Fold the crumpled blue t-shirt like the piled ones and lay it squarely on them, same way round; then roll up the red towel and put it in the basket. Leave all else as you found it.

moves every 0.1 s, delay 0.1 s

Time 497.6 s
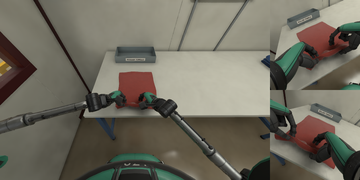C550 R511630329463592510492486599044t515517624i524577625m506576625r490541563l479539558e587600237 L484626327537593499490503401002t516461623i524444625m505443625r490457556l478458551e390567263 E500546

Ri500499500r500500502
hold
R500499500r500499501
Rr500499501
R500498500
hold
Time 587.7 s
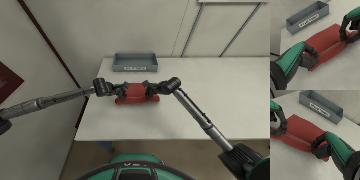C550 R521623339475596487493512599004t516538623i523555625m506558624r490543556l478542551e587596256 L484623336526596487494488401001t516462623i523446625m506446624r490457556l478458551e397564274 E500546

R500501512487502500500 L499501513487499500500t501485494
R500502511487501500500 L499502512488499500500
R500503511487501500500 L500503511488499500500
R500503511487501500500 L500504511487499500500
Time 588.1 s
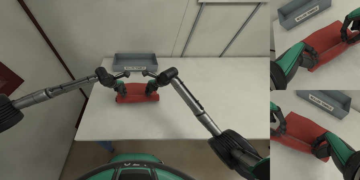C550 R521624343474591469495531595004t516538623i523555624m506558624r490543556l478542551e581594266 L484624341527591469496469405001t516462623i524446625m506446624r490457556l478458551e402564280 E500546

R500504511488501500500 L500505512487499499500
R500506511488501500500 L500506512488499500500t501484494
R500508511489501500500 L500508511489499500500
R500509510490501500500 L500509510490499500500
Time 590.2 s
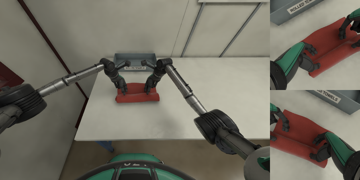C550 R521626352474581448496553585038t515520624i524573625m506573625r490540566l478539559e571586280 L484626350528581449497448415037t515479624i523427625m506427625r490460565l479461559e415563289 E500546

R500490501508500501500 L500490501508501500500
R501490500508500500500 L500490500508501500500
R501492499508499500500e511503492 L500492498508501500500
R500495497508499500500 L500494496508501500500
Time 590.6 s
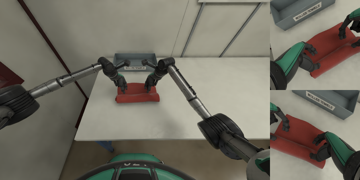C550 R521622352473587458496542591037t515521625i524573625m506573625r490540566l478539559e574588277 L484622350527587459496458409037t515479624i523427625m506427625r490460566l479461559e410562287 E500546

R500497496508500500500 L500497495508500500500
R500498495508500500500 L500498494508500499500
R500498494508499500500 L500499494508501499500
R500498494508499501500 L500499494508501500500
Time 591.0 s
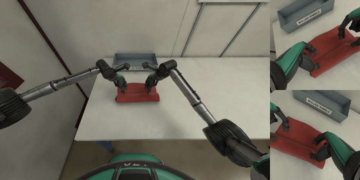C550 R521621351474591469495530595037t515521625i524573625m506573625r490540566l478539559e578590273 L484621349527591470495470405037t515479624i523427625m506427625r490460566l479461559e406562284 E500546

R500499495508500501500 L501498494508500500500
R500499495508500500500 L500498493508500500500
R500499494508499500500 L500499493508501500500
R500499494508499500500 L500499494508501500500e492498493
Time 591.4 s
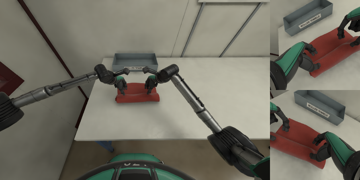C550 R521620349473594481494519598037t515521625i524573625m506573625r490540566l478539559e582593267 L484620347527594481494482402037t515479624i523427625m506427625r490460566l479461559e402563281 E500546

R500498495508500500500 L500499494508500500500
R500498495508500500500 L500499494508500499500
R500500494508499500500 L500500493508501499500
R500500494508499500500 L500499493508501500500
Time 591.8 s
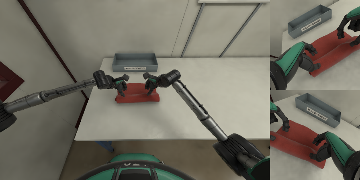C550 R521620347473596492493506600037t515521625i524573625m506573625r490540566l478539559e585594262 L484620345528596492494494400037t515479624i523427625m506427625r490460566l479461559e398563277 E500546

R500500495508500500500 L500500494508500501500
R500500495508500500500 L500501494508500501500
R500501495508500499500 L500501494508500500500
R500501495509500499500 L500502493508500500500
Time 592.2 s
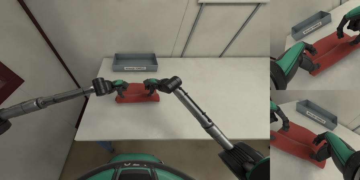C550 R521620346473596503493494600037t515521625i524573625m506573625r490540566l478539559e588596256 L484620342527596504493506400037t515479624i523427625m506427625r490460566l479461559e396564274 E500546

R500502494509500500500 L500502494508500500500
R500501494508499500500 L500501494508500500500
R500501495508499499500 L500501494508500501500
R500502495508500499500 L501501494508501501500
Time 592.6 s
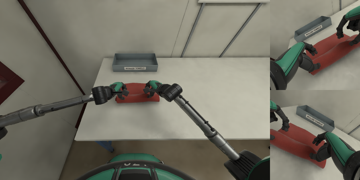C550 R521620344474595516492482598037t515521625i524573625m506573625r490540566l478539559e590597249 L484621340526595516493518402037t515479624i523427625m506427625r490460566l479461559e394567270 E500546

R500502494508500500500 L500502494508501500500
R500501495508500500500 L500502494508500500500e497504493
R500501495507500500500 L500501494508500501500e498503495
R500501496506500500500 L501501495506500501500
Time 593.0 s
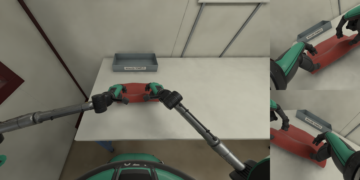C550 R521621342474593527492470595037t515521625i524573625m506573625r490540566l479539559e591598243 L484621338526593527492530405037t515479624i523427625m506427625r490460566l479461559e393569266 E500546

R500501497505500499500 L500501496505500500500
R499501497504500499500
L500500499502500500500
hold
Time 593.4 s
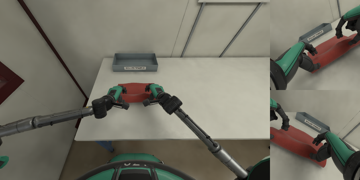C550 R521621341475591533492464593037t515521625i524573625m506573625r490540566l478539559e591598239 L484621337526591533492536407037t515479624i523427625m506427625r490460566l479461559e393570264 E500546

hold
R501501499 L500502499i500499500
R501503498 L500503497
R500505497 L500505496
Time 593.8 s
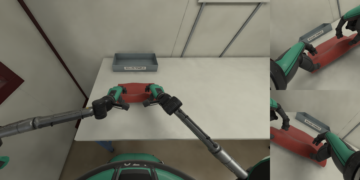C550 R521622341475591533492464593037t515521625i524573625m506573625r490540566l478539559e591598238 L484622337525591533492536407037t515479624i523427625m506427625r490460566l479461559e393570264 E500546

R500506496500500501500 L500506495
R500507496 L500508495
R500509496 L500509496
R500510498501499500500 L500509498
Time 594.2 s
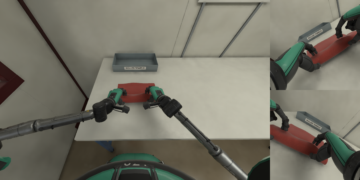C550 R521624339474591533492464593037t515521625i524573625m506573625r490540566l478539559e591599236 L484625335525591533492536407037t515479624i523426625m506427625r490460566l479461559e393572263 E500546

R500510500 L500510499
R500509501500500500500 L500509500
R500508501 L500508501
R500506500 L500506501
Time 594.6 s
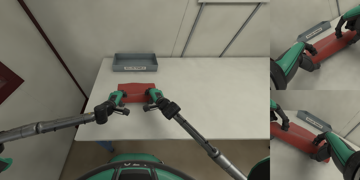C550 R521628339474591533491463593037t515521625i524573625m506573625r490540566l478539559e590599235 L484629335525591533492536407037t515479624i523426625m506427625r490460566l479461559e394573262 E500546

R500504500 L500504501
R500503501t500499500
Lm500499500
L500501500
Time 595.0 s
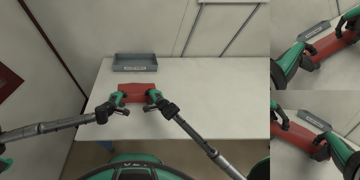C550 R521630339474590534491463593038t515520625i524573625m506573625r490540566l478539559e590599234 L484630335525591533492536407037t515479624i523426625m506427625r490460566l479461559e394574262 E500546

Rm500501500
Rt500504500i500497500m500498500 Lt500497500i500502500m500503500
R500501501502500500500t500509500i500492500m500492500 L500500502502500500500t500495500i500508500m500509500
R500502502504500500500t500504499i500498500m500499500 L500501503505500500500t500495500i500510500m500510500
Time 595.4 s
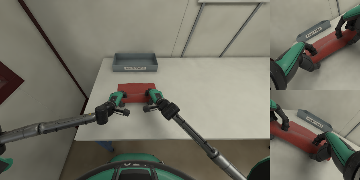C550 R521630339474590534491463592035t515522625i524571625m506572625r490540566l479539559e590599234 L484630335525591534492537407035t515478624i524428625m507428625r490460566l479461559e394574262 E500546

R500502502504500500500t501511498i499495499m500495499r500500498l500501499e498501496 L500501502505500499500t500495500i500505500m500505500
R500501502504500500500t501517495i499492498m500491497r500500497l501500497e498501497 L500501502505500499500t500495500i500504500m500505500
R500501503505500500500t501518495i499490498m500489497r500500497l501501497e497502495 L499501502505500500500t500495500i500503500
R500501503505501500500r500500497e495502494 L500501503505500500500t500496499m499504499
